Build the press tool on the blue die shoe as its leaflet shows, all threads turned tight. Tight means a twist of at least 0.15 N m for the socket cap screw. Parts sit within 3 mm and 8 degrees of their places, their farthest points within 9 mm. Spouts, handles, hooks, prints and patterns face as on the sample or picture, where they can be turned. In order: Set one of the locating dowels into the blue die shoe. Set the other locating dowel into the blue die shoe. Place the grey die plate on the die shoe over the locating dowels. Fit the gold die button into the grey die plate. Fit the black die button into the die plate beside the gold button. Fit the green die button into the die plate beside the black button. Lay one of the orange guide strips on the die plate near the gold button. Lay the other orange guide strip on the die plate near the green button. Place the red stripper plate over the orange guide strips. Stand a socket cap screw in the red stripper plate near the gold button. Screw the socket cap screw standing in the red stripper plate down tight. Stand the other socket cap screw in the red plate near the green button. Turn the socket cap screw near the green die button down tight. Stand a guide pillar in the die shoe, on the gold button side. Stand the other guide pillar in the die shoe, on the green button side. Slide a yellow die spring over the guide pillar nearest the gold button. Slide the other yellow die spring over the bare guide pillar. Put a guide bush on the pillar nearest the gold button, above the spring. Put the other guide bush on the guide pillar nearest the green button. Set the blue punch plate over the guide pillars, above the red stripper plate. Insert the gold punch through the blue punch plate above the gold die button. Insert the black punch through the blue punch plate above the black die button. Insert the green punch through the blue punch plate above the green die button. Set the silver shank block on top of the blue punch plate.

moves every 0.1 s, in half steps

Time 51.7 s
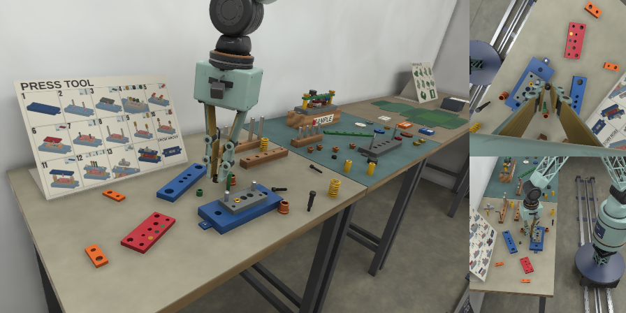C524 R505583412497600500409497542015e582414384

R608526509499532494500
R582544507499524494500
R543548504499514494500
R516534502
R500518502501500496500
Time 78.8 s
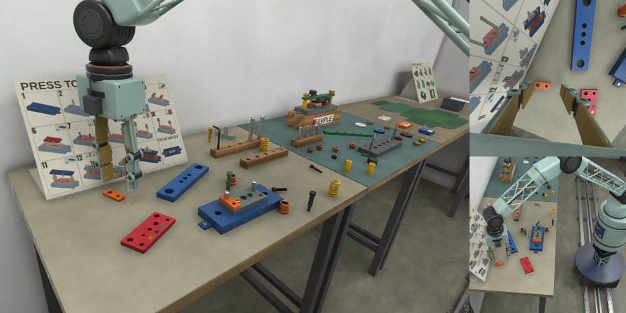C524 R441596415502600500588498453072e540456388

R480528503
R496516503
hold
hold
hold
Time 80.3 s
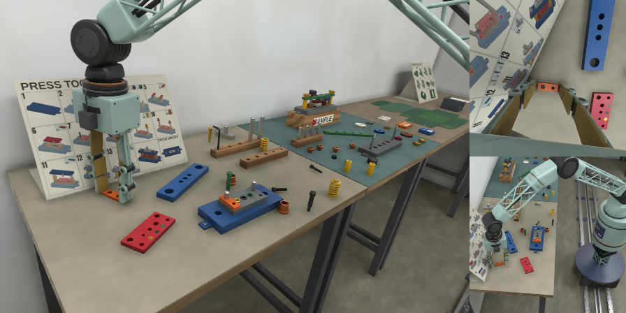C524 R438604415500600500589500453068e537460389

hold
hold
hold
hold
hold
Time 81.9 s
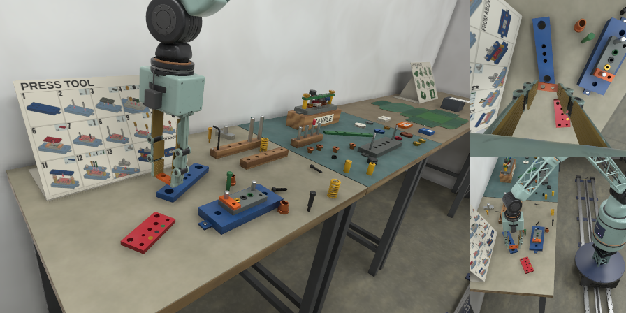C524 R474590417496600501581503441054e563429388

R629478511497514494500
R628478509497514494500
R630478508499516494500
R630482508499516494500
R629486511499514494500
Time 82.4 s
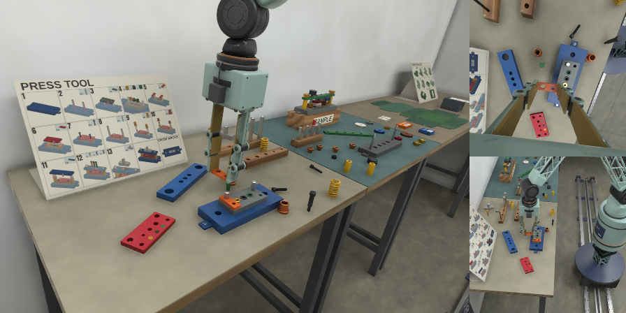C524 R508584419497600500572502431054e585413388

R614496509499512494500
R594508507499512494500
R555520505
R523524503
R502518500
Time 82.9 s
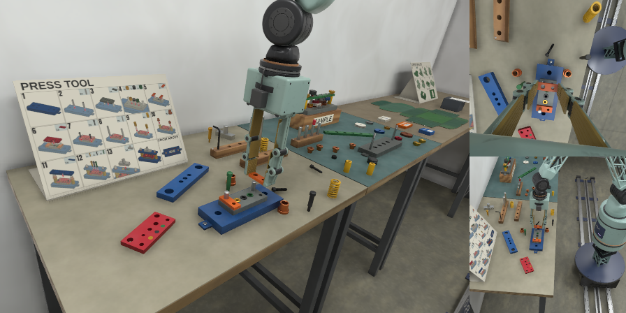C524 R528586421497600500566501425054e594408390

hold
hold
hold
hold
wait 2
R500502500498502500500
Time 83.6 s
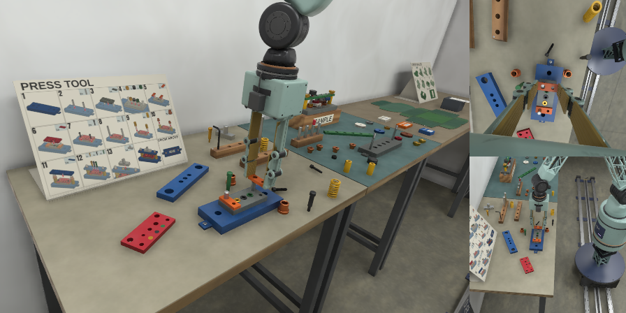C524 R528587421499600500567500425054e593409390

R498502500
hold
R500502500
R500508500500500502500
R500514500
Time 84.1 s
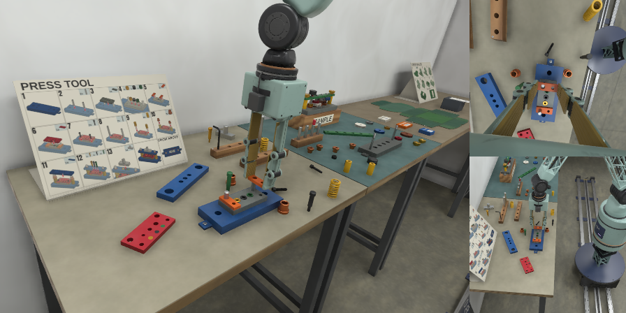C524 R528588421499600499566500425054e592409391

R500520500
R500526500
R500526500
R500522500
R500520500
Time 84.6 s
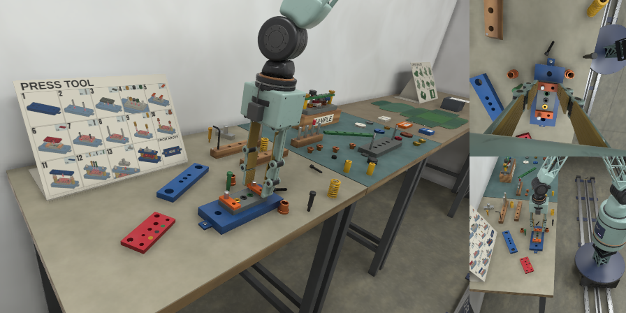C524 R528594421498600499566500425054e589412393

R500522500
R500522500
R500528500
R500534500
R500538500
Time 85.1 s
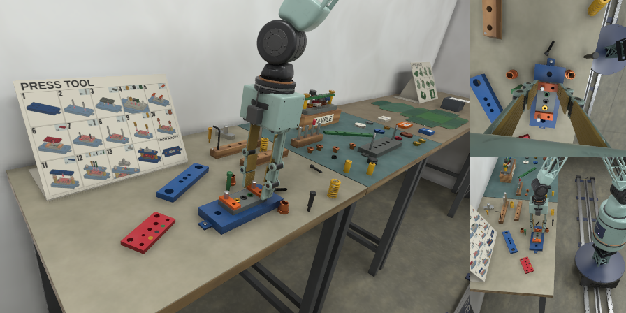C524 R528595421498600499566500425054e588413393

hold
R500536500
R500520500
R500506500
R500502500
hold
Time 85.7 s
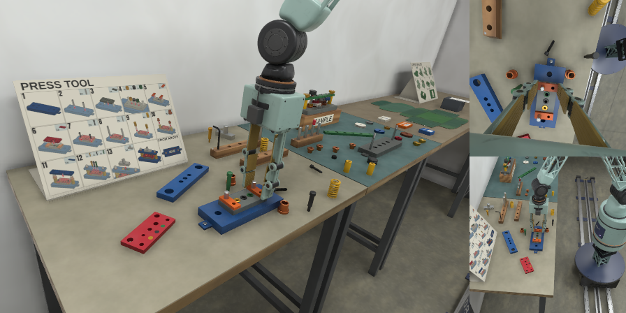C524 R528595421498600499566500425054e588412393

hold
R500502500500500500513
hold
hold
R500500500
hold
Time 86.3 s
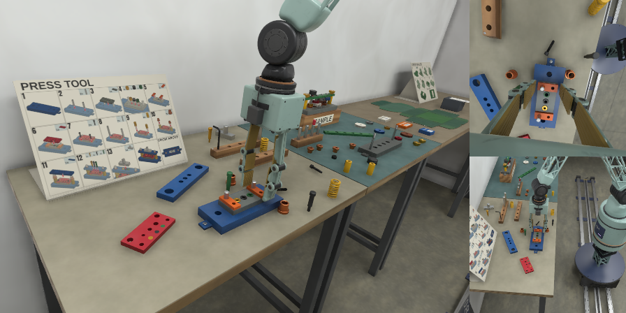C524 R528595421498600499566500425068e588412393

hold
hold
hold
R500484500
R498466498
R495450495
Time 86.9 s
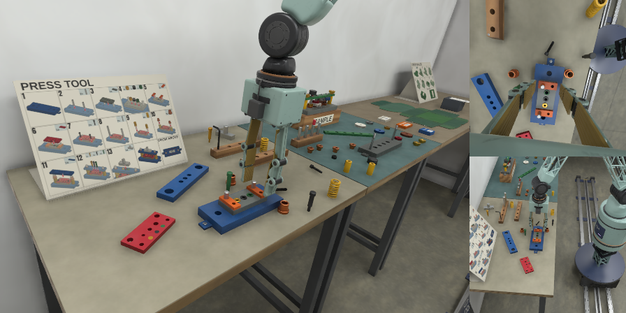C524 R527590421498600499566500425068e590411392

R482448488500496500504
R453464466500488498500
R420484444500482498500
R398506431502478498500
R395514428500478500500
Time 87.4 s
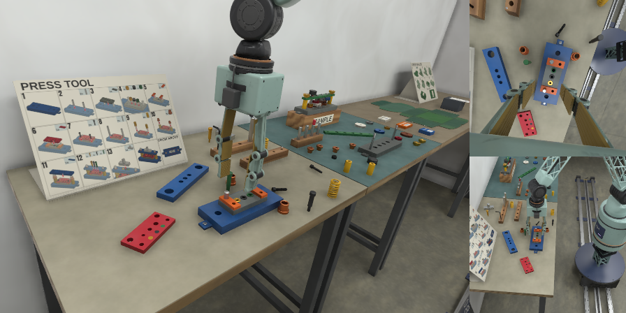C524 R510584409500600500575500434072e587411384

R395520426500478502500
R395522428498478502500
R395522426498476502500
R395524428498476502500
R397526425499478504500
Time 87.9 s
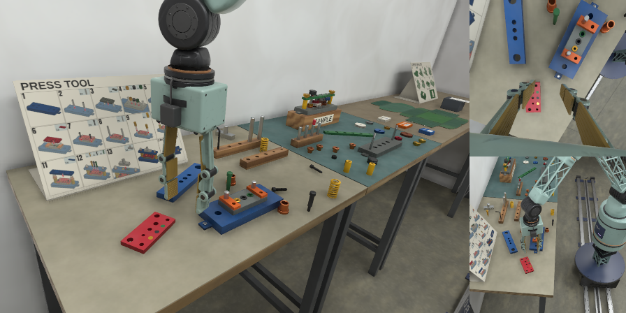C524 R484590390502600500587499451072e568422375

R399530429499480504500
R411538440499480504500
R431542451499484504500
R460538471
R484530490499496504500
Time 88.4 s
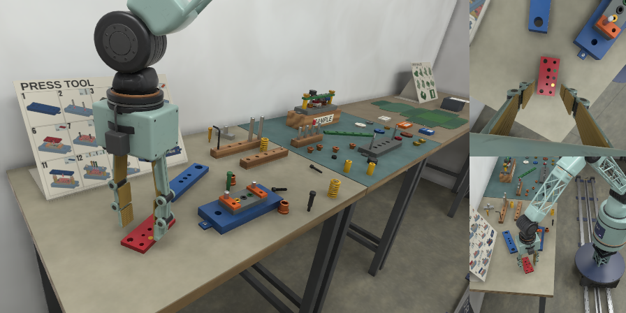C524 R467598378502600501593499462072e553435367

R496516501
R500508500
hold
hold
hold
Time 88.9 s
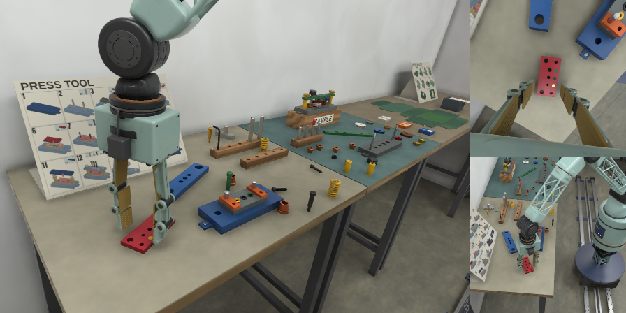C524 R466600378500600500593500463072e552435367

hold
R498510500
R498518500
R498522500
R500516500
R500508500
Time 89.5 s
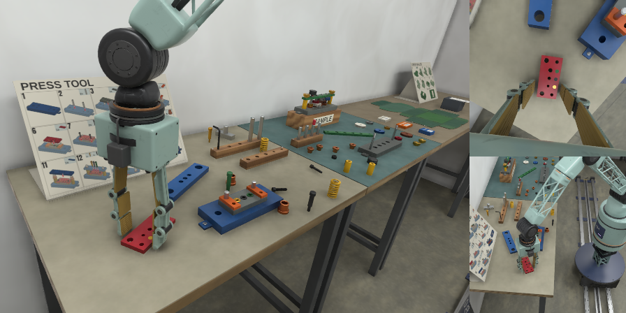C524 R466604378500600500593500463072e550437368

hold
hold
R500500500500500500473
hold
hold
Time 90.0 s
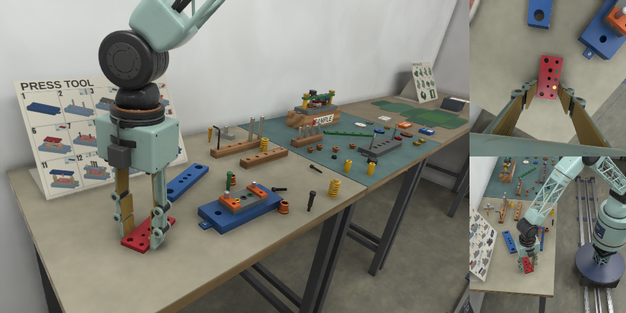C524 R466604378500600500593500463055e550437368

hold
hold
hold
hold
hold
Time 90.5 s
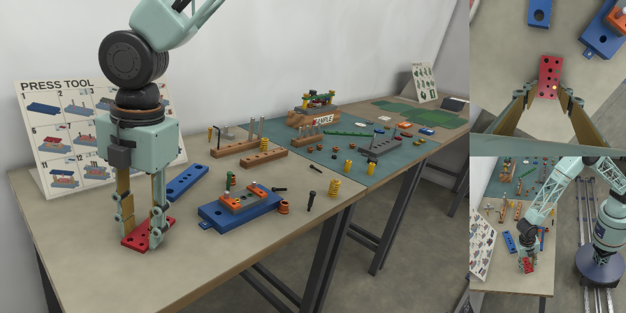C524 R466604378500600500593500463055e550438368

hold
hold
R500484502
R507466505500502500500
R529446518500508500500
R553438533500516500500
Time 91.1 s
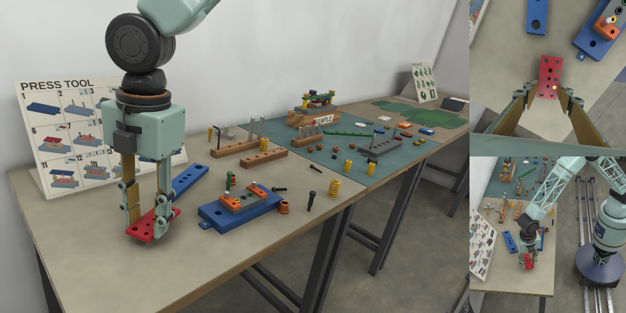C524 R470597380500600500591501459055e554433368

R575436548500520500500
R586440555500522498500
R591448558499524496500
R591452558501526496500
R593456560501526496500
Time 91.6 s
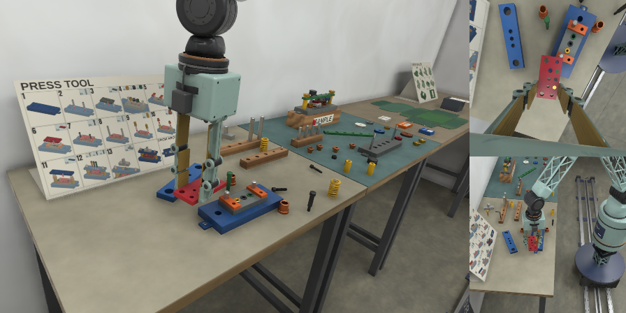C524 R492582395498600500580502441055e575417375

R595462560501526496500
R595478562501526494500
R591500558501524494500
R567528543501518496500
R540548525501510496500
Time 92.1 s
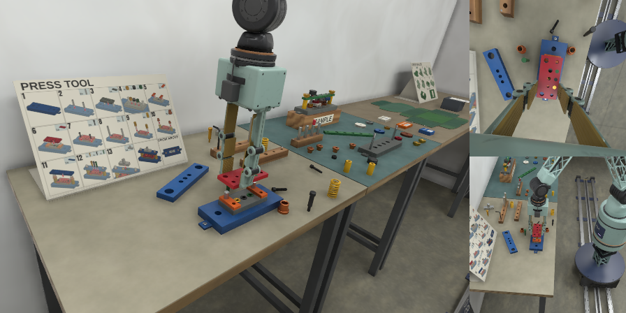C524 R513582408498600499567501426055e589409382

R516546510
R503532504
R500512500
hold
R500500500
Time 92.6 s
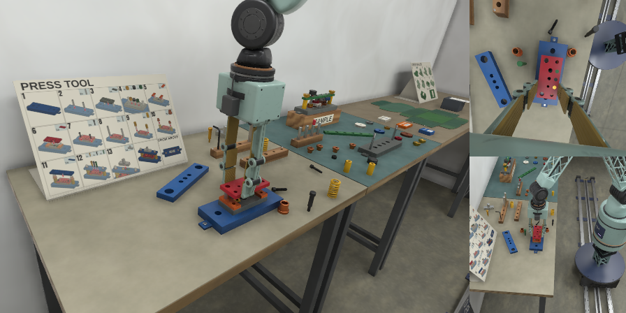C524 R514587409500600500567500426055e585412383

R500500500
hold
hold
hold
R500500500500502500500
R498502500
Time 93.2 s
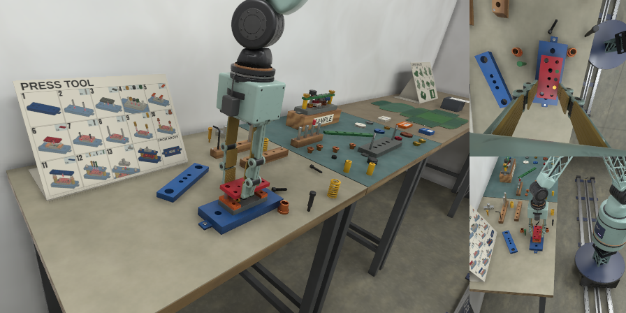C524 R514588409500600500566500425055e585412383

R498502500502502498500
R500502500
R500506500
R500512500
R500520500500498502500
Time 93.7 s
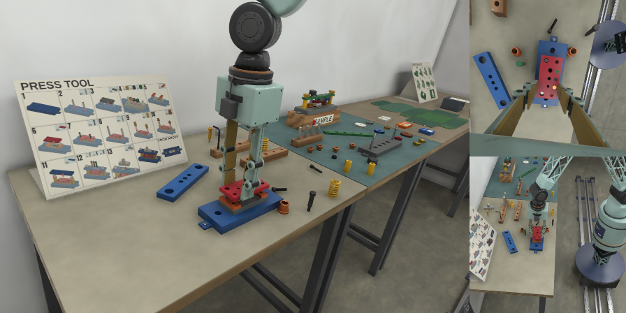C524 R514589409501600501566500425055e584413384

R502526500500498502500
R502530500
R500526500
R500524500
R500528500
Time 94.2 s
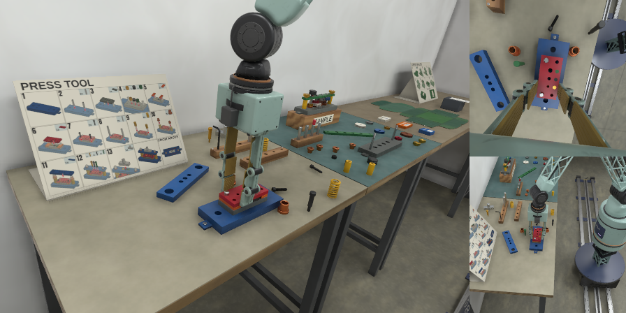C524 R514593409500600500567500425055e581414385

R500534500
R500538500
R500540500
R500536500
R500520500
R500504500
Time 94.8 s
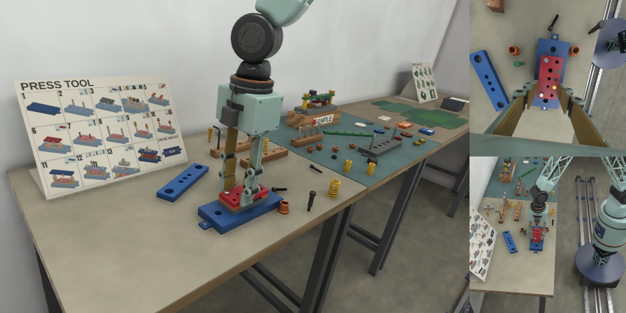C524 R514593409499600500567501425055e581414385

R500500500
hold
hold
R500500500500500500513
hold
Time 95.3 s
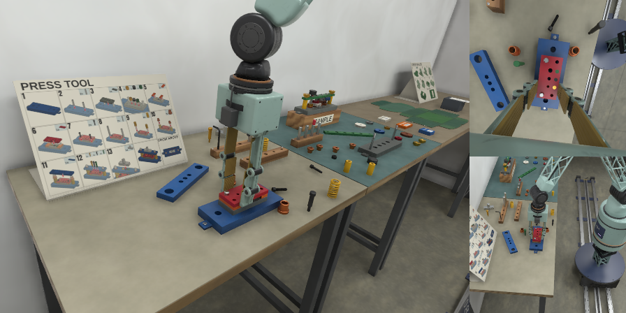C524 R514593409500600500567501425055e581414385

hold
hold
hold
hold
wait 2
R500486500
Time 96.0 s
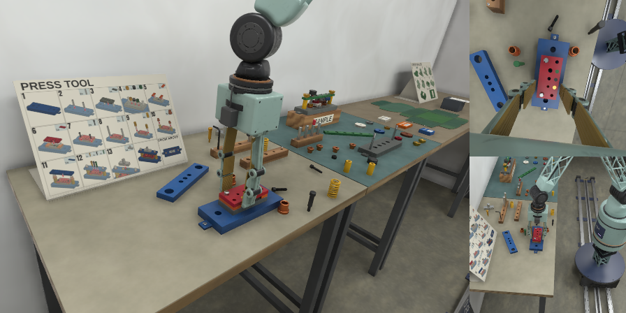C524 R514593409500600501567501425068e581414385

R502468500
R507450507501502496500
R517448518504506487461
R538468541510516470500
R561492564518524455500
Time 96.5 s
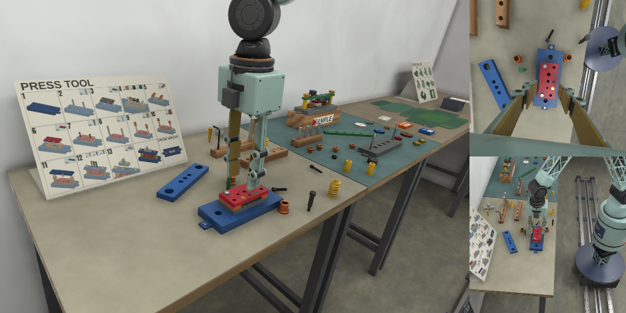C524 R518583413509600503563497422053e586411383

R574518581527530444500
R578530586532530441500
R576540584537528442500
R573542579537524446500
R559544565532518455500
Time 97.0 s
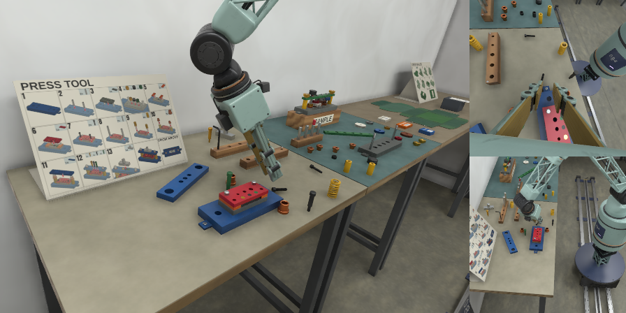C524 R537590433554583517538495408029e564430392

R543544547526512466500
R526536525515506480500
R509526509
R502514502
hold
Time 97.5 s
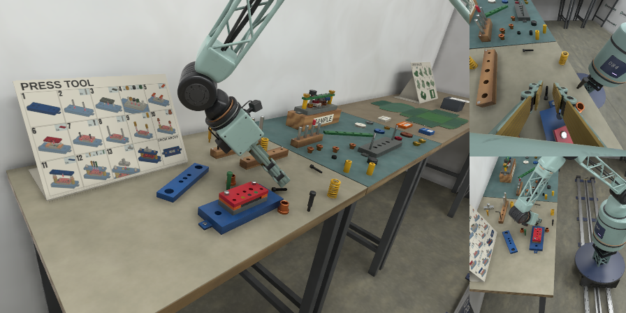C524 R543597440567571522531499405029e552443397

hold
hold
R500514500
R500526500500500502500
R498530500
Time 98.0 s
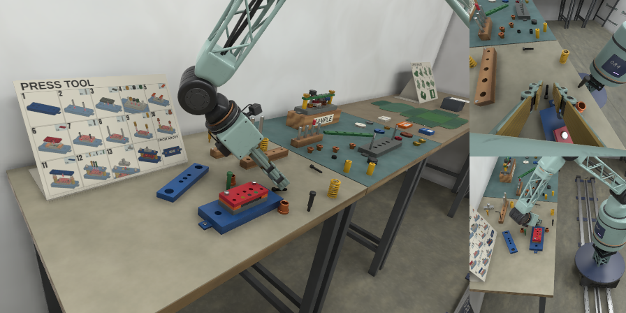C524 R543599439567571522532500405029e551444397

R500522500
R498512500
R500504500
hold
R500500500500500502471
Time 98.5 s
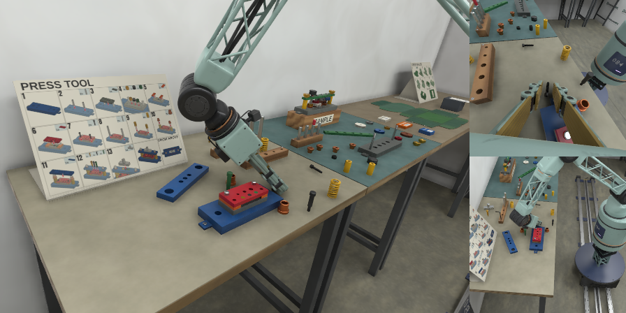C524 R543603439567571522532500405029e550446397

hold
hold
hold
hold
hold
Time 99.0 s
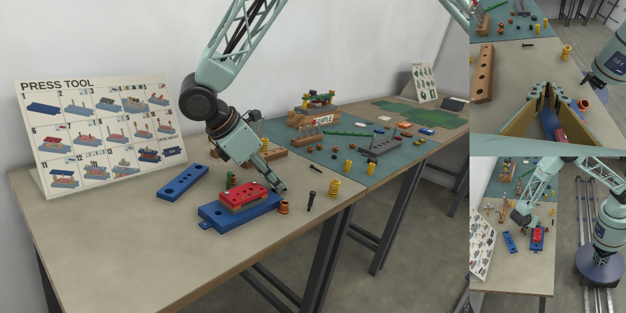C524 R543603439566572523532500405010e550446397

hold
hold
hold
hold
R500480500
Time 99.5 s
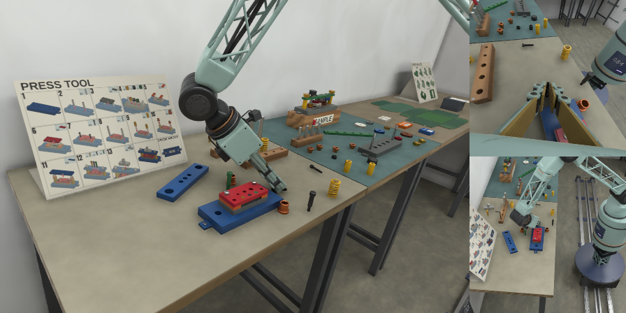C524 R543603439566572523532500405010e550446397

R500456500498498498500
R497422494492488499500
R492404489483476496500
R487408480473460494500
R483432476464446491500
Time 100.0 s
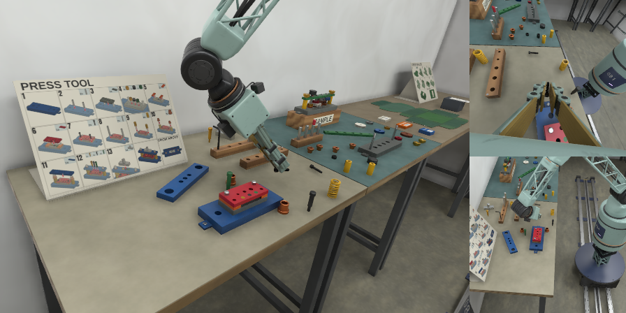C524 R541585437562574525548490413010e561432391

R482458474460438487500
R480474474460438487500
R480486474462438487500
R480492472464438489500
R482496472466436489500
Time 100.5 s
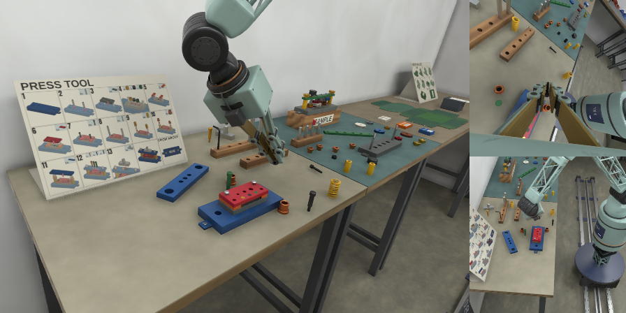C524 R537578431555577532580461455010e567425382

R482500474466436487500
R480500474468436484500
R480502474470436484500
R480502472472434484500
R480502472473434481500
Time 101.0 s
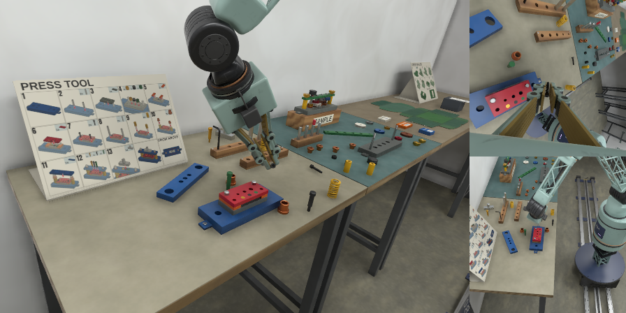C524 R532578424544580540579444524010e570421374

R482502472473434479500
R480500474475434479500
R480500474477432479500
R480500472479432479500
R482502474481432476500
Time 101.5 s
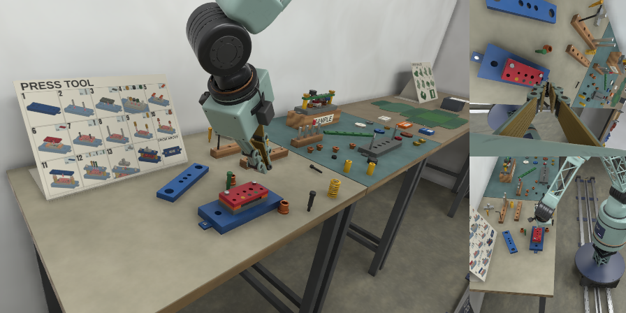C524 R527578417534582547536443574010e572418367

R480502472482434474500
R482502474484434474500
R480500474486432474500
R482500474488432471500
R480502472488434471500
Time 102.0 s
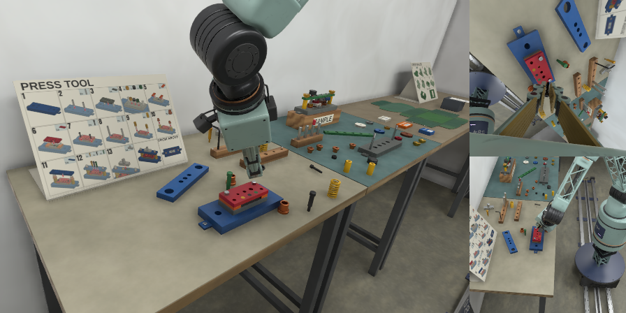C524 R522579410524581553472453584010e573416360

R480502472492434469500
R480502474492434469500
R480502472494434469500
R482504474495434466500
R482506472499434466500
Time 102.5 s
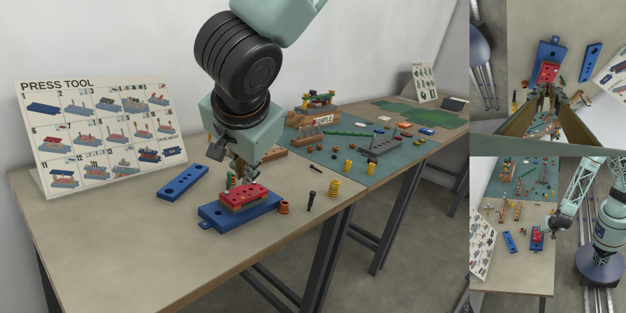C524 R517579403513579560418475552010e574416353

R480510474501436465500
R482518474502442467500
R485524480502450469500
R490526487502468482500
R495524495499486492500
